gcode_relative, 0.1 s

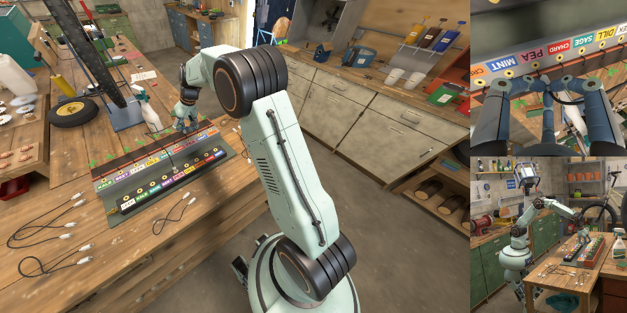R 619 28 1025, 21 28 -94, 60 72 35, 8, tips 0 -13 131, 10 5 132, -10 5 132. Base. Camera 34 165 1510, 50 -37 -78, -60 -80 0

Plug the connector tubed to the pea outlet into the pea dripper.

G91 G1 X1.0 Y-0.1 Z-4.4 A0.0 B0.0 C0.0 S0.0
M100 (thumb) 0.0 -2.4 1.5
M100 (index) 2.5 1.5 2.5
M100 (middle) -2.5 1.6 2.5
